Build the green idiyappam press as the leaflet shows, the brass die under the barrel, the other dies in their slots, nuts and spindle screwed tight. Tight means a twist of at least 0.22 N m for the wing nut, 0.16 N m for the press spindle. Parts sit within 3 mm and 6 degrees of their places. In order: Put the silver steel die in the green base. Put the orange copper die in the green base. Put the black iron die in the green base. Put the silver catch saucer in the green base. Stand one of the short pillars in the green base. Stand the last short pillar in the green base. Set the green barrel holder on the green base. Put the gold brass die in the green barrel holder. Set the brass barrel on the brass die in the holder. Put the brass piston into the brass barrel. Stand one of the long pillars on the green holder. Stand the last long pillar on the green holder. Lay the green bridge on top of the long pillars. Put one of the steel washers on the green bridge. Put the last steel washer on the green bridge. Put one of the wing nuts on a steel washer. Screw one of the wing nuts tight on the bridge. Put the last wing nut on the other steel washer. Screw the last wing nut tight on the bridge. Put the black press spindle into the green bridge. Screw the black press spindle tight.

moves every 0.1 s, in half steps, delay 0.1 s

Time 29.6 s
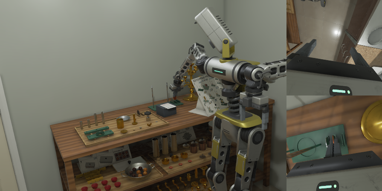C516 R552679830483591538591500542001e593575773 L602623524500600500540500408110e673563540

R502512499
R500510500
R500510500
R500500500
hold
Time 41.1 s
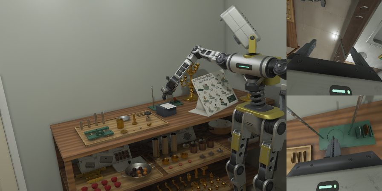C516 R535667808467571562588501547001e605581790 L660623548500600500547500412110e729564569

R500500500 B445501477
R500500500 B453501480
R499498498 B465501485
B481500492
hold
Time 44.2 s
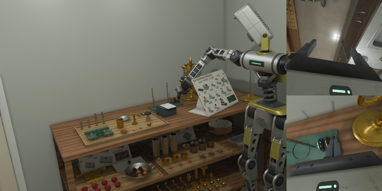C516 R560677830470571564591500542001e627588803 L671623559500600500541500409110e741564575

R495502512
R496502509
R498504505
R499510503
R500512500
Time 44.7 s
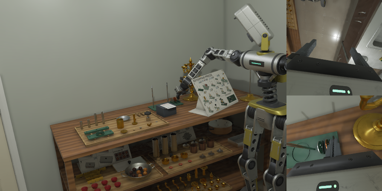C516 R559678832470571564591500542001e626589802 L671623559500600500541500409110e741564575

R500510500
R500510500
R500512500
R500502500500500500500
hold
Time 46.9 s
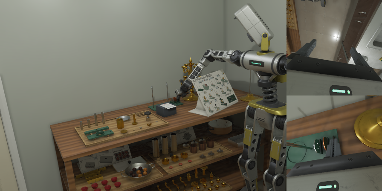C516 R559683832470570565591500542001e624592801 L671623558500600500541500409110e741564575

R501508502
hold
R498508501
hold
hold
R498502501500500500513
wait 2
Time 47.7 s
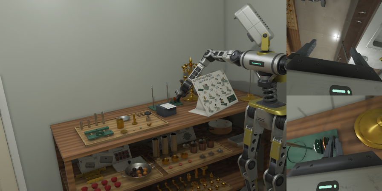C516 R559684832470570565591500542014e624592801 L671623559500600500541500409110e741564575

hold
R502494499
R502472499499500498500
R497448499497496499500
R488434490496486497500
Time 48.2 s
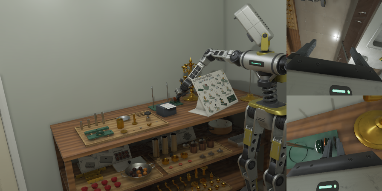C516 R559678832470571564590500543014e626588802 L671623559500600500541500409110e741564575

R475440473495478496540
R451464449495476494540
R431490428493478495540
R422502419494480497540
R422502419495480496540
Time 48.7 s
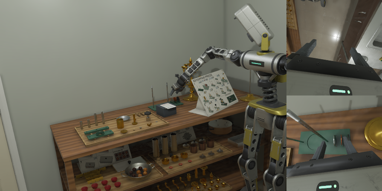C516 R545670817461575553580499560085e625589802 L671623559500600500541500409110e741564575

R424502418495478496525
R424502418495478496500
R424502418495478496500
R424500418494478497500
R424500418495478498500
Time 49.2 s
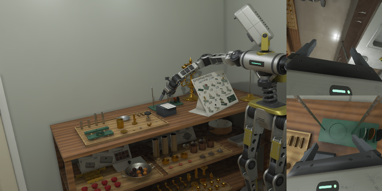C516 R524671796455580541566499575110e613601794 L671623559500600500541500409110e741564575

R429502424496480497500
R449512445496486497500e461522459
R470516468497492499500
R488512486
hold
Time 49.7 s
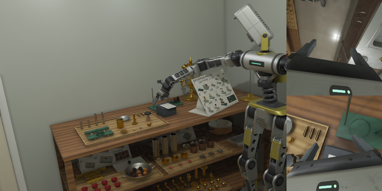C516 R513673783453581534558500582110e605607785 L671623559500600500541500409110e741564575

R500500500
hold
B501500500
B507500500
B518500500
B530500500
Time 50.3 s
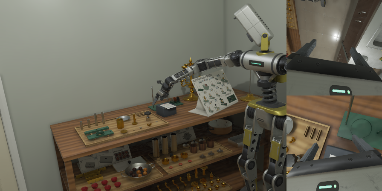C516 R510673782452581534558500582110e602607784 L668623557500600500541500409110e738564574

B541500500
B550500500
B558500499
B563500499
B566500500
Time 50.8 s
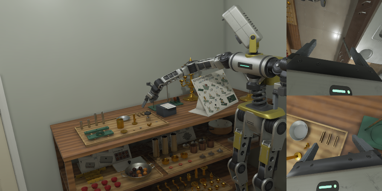C516 R485673771452581534558500582110e577607773 L643623546500600500541500409110e713564562

B566500500
B565500500
B561500499
B555500499
B546500500
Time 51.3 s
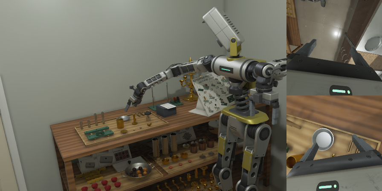C516 R454673757453581534558500581110e547607759 L612623532500600500541500409110e682564548

B536500500
B525500500
B514500500
hold
hold
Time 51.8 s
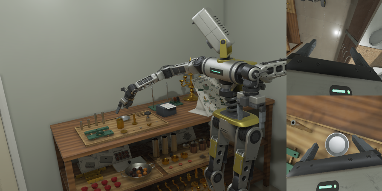C516 R443673752453581534558500581110e535607754 L601623527500600500541500409110e671564544

hold
hold
hold
hold
hold
R500520500
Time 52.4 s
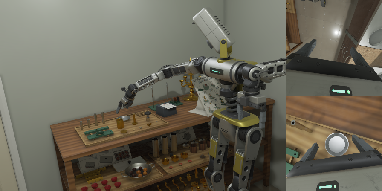C516 R444673752453581534558500581110e536607754 L601623528500600500541500409110e672564544

R502542499
R504554498
R502552499501500502500
R502544499
R502536499
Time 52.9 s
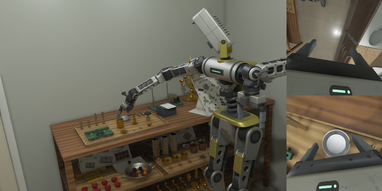C516 R444684752452581534558500581110e535613751 L601623528500600500541500409110e671564544

R500530500
R500526500
R500514500
hold
hold
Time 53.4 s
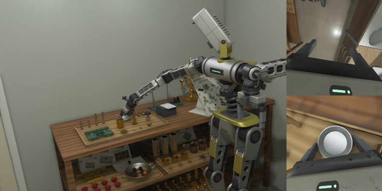C516 R444690752452581534558500581110e534615749 L601623528500600500541500409110e671564544

R500500500500500500480
R500500500
hold
hold
R500496500
R500474500
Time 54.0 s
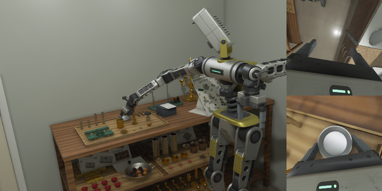C516 R444690752452581534558500581104e534615749 L601623528500600500541500409110e671564544

R500452500
R500446500
R500454500
R500472500
hold
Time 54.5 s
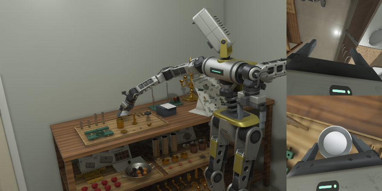C516 R444679752452581534558500581104e536610753 L601623528500600500541500409110e671564544

R499500498
hold
R504498500
R525482500500504500500
R551464503500508500500
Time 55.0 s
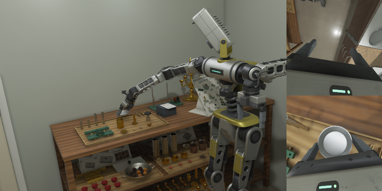C516 R446678752452581535559500581104e537609755 L601623528500600500541500409110e671564544

R572448503500512500500
R585442503500514500500
R590440507499516498500
R592440513499516498500
R593444521499516498500
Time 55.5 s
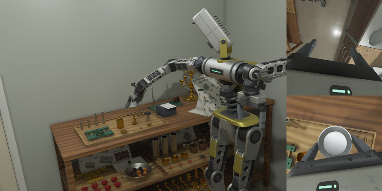C516 R468663753457581540568501573104e550595767 L601623528500600500541500409110e671564544

R594450532502516499500
R592454542502516499500
R590460550499516498500e573436523
R589464557499518498500
R588466560499518498500
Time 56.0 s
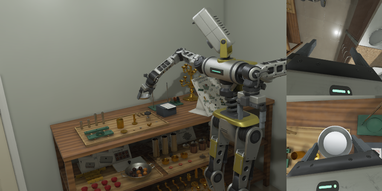C516 R492651765463581546578500562104e568578774 L601623528500600500541500409110e671564544

R589466562500516500500
R588466560500516500500
R586466561500516500500
R586468561499516498500
R584478565499516498500
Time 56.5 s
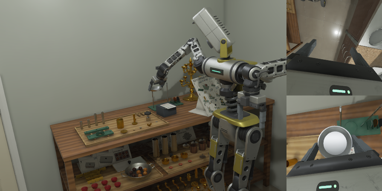C516 R515642781470581551586500550104e591562772 L601623528500600500541500409110e671564544

R578494567500516500500
R558530564500512500500
R534564561502508499500
R508590550502504499500
R492598540
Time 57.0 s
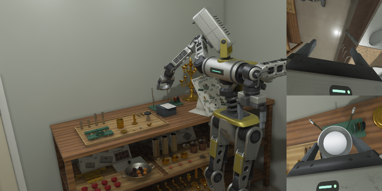C516 R528653797475581553591500542104e597562772 L601623528500600500541500409110e671564544

R485600532
R484600531500500500500
R484600531
R484596531
R488576520
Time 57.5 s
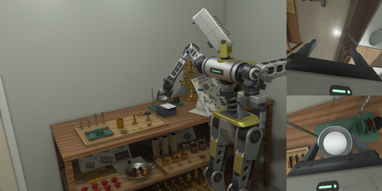C516 R524679806476581553591500542104e581577777 L601623528500600500541500409110e671564544

R494554510
R497528504
hold
hold
hold
R492498520
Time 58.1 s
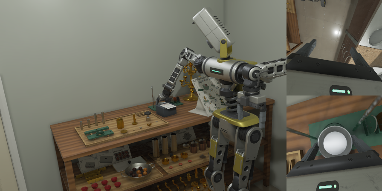C516 R523687808476581554591500542104e576582777 L601623528500600500541500409110e671564544

R484498538
R485504535
R490510523
R497514511
R500512504
